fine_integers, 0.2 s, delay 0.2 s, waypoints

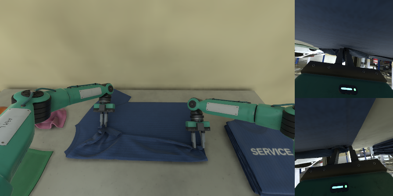R 425 -261 823, -82 0 -57, 0 -100 0, 33. L 548 249 823, -82 0 -57, -1 -100 0, 9. Base. Head 0 46. Camera 137 -1 1470, 69 0 -72, 0 -100 0
42542,-26101,82320,27851,32,-14507,3301,54765,24931,82305,-27810,135,14597,892,0,0,0,-16,7989

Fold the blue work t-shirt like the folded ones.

43141,-27102,82320,27857,62,-14437,4601,55366,25130,82305,-27864,193,14485,4592,-36,-9,-1,-15,7991
